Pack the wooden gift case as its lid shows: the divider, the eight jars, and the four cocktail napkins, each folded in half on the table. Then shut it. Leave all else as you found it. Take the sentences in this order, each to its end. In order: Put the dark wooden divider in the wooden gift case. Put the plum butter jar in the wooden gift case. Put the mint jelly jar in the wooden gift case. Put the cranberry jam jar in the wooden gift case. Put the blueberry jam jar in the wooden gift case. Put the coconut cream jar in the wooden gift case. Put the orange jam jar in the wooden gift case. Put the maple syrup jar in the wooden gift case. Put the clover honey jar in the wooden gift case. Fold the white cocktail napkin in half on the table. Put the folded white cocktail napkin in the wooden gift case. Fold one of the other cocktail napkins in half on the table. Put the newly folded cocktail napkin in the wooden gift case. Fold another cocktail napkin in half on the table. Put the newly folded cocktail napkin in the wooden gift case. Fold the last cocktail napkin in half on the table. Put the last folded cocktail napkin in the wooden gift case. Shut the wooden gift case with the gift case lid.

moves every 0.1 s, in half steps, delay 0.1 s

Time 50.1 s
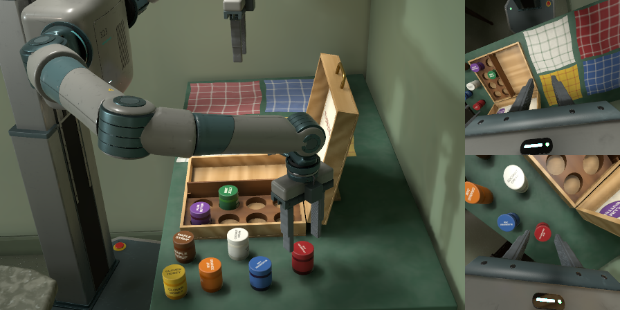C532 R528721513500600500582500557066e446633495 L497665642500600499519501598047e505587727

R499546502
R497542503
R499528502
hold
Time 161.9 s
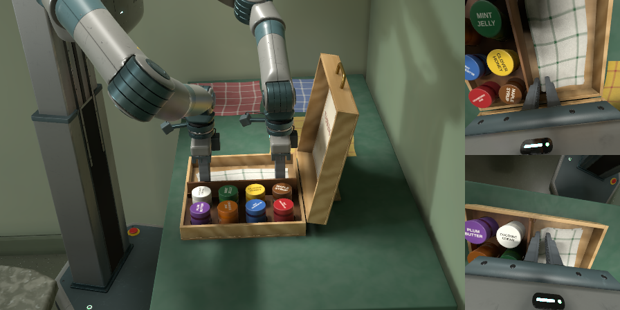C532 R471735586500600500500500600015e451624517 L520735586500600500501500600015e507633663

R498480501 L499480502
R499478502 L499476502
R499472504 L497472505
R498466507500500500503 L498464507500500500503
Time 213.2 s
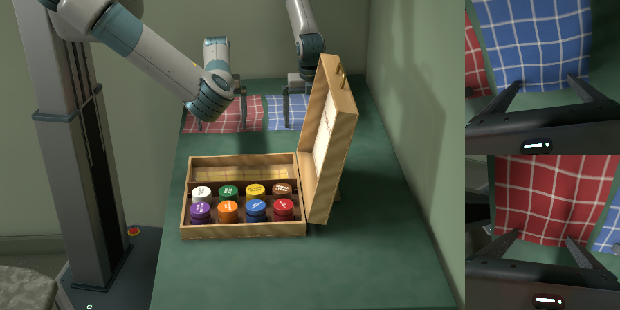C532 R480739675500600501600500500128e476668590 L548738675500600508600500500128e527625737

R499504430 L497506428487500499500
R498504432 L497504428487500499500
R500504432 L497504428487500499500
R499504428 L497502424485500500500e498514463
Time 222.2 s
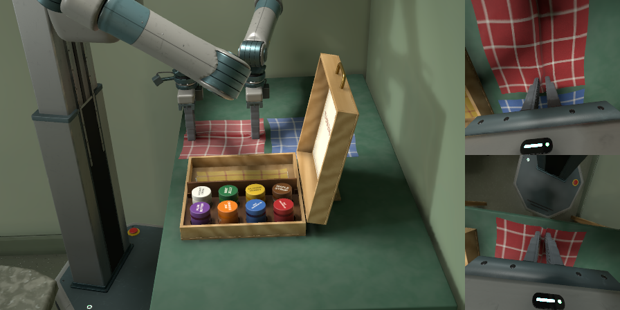C532 R457739664500600500500500600016e488652588 L506738663500600500500500600016e519644742

hold
R499504496500500500495 L498502501500500500495
hold
L498502501500500500495
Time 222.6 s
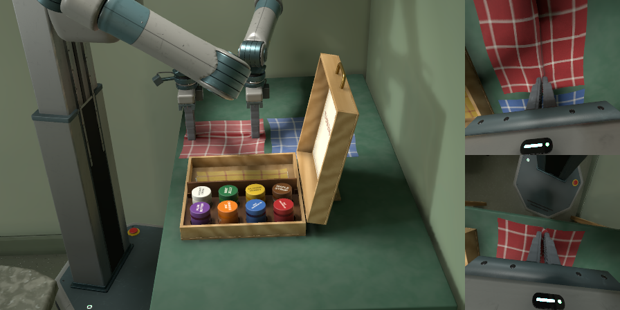C532 R457739664500600500500500600009e487652588 L506738663500600500500500600005e519644742

hold
hold
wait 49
R498494499 L498494501
R498486499 L498486501
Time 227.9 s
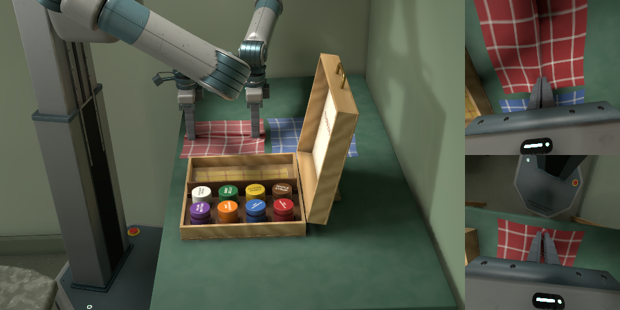C532 R457739664500600500500500600009e487652588 L506738663499600500501500600002e519644742

R498478499 L498478501
R498474501 L498474501
R497470505 L497468505502500499500
R499464511 L496464509504500499500
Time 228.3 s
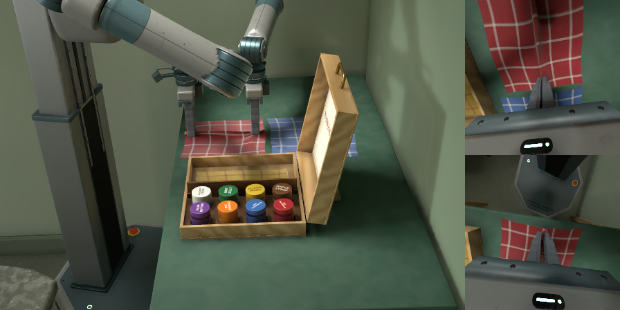C532 R457735664500600500500500600008e488651588 L506735663500600500500500600002e519643743

R497462513 L497462513506500498500
R497460513 L498462515506500500500
R498460515 L498460515506500500500
R498460515 L498460515506500500500e512468499
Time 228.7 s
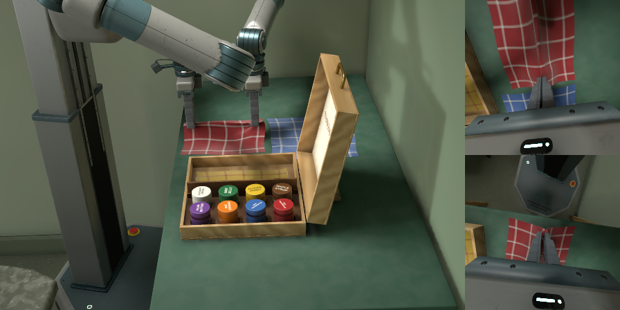C532 R457729667500600500500500600008e490648590 L506729665500600503501497600002e521639743

R498460515 L497460513506500500500
R498460515 L498460515506500500500
R498460515 L498458515506500500500
R499458517 L499456517506500500500
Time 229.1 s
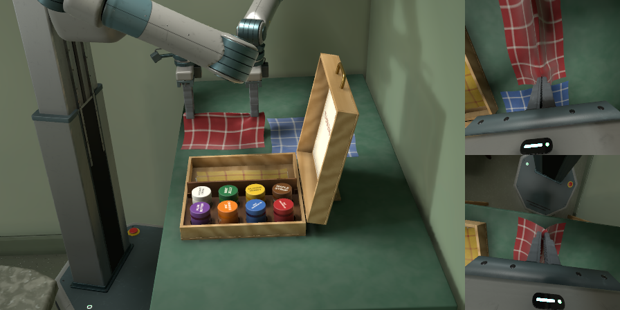C532 R457722669500600500500500600008e492644594 L506722668500600506501494600002e523634744

R497456518 L499454517
R497456518 L497456518504500501500
R497456518 L499456519504500499500
R498458515 L498458515504500499500
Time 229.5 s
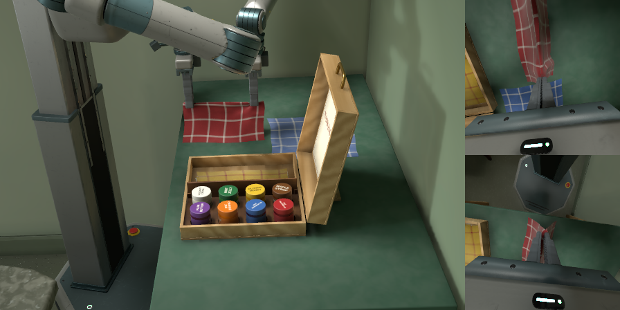C532 R457714673500600500500500600008e495640598 L506714671500600508501492600002e524629746

R498472501 L499472502
R498488486 L498488486
R497500474 L497500474
R498504469 L497504468500500500500
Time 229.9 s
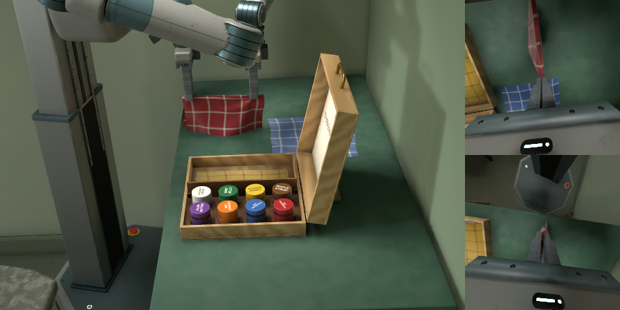C532 R457710673500600500500500600008e496637599 L506710672500600510501490600002e525626746

R498506469 L498504469498500501500
R498506471 L496504470
R498508469 L496506470496500499500
R497508468 L497508468496500499500
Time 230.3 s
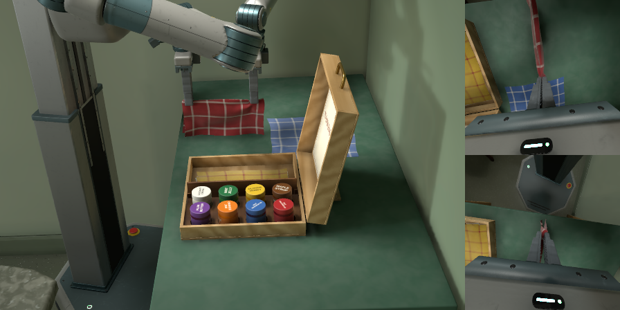C532 R457711668500600500500500600008e495638594 L506711666500600509501491600002e525628741

R497510466 L499510467496500499500e503504472
R497510466 L499510465496500499500
R497512466 L497512466
R497512466 L497512466496500499500
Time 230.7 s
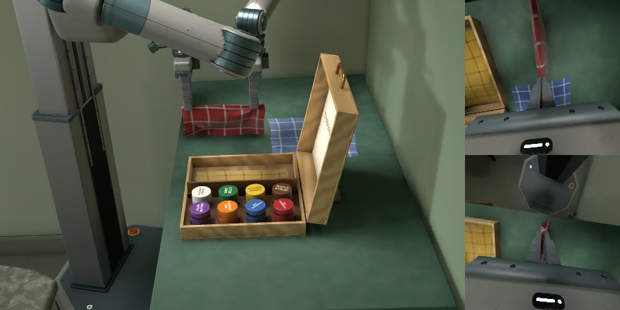C532 R457713662500600500500500600008e494638588 L506713661500600507501493600002e526629737

R497518466 L497518466
R499524465 L499522465496500499500
R499528465 L499528465
R498530463 L499528465496500499500
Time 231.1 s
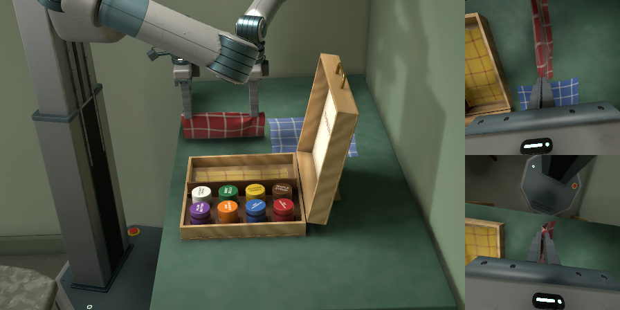C532 R457717656500600500500500600008e493639581 L506717654500600505501495600002e525632732

R498530463 L498530463
R496530464 L496530464
R497530466 L499530465496500501500
R497528466 L499528465
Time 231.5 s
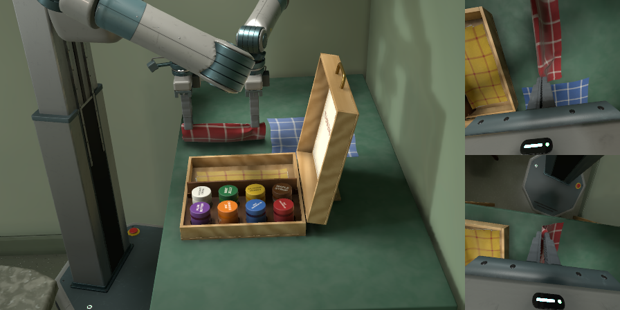C532 R457722650500600500500500600008e490641574 L505722648500600503501497600002e524636727

R498528469 L498526469
R499524473 L497524474498500499500
R498524478 L498522478
R498522478 L498522480498500499500
